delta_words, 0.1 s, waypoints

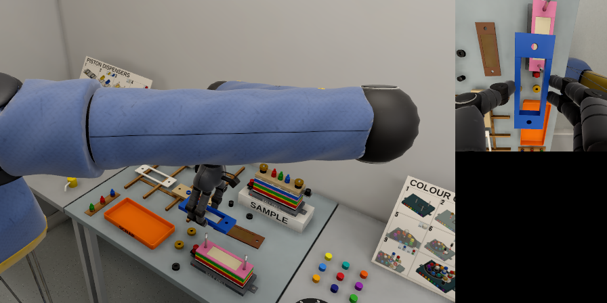R -3 767 810, -3 100 -2, -54 -3 -84, 50, tips 0 -36 176, 15 36 178, -15 36 178. Base. Camera 948, 4 56 83, 100 -7 0

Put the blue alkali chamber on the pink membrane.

R right 50 down 10 near 50 ccw 1 tipright 1 close 14t500519494i500484496m500485497
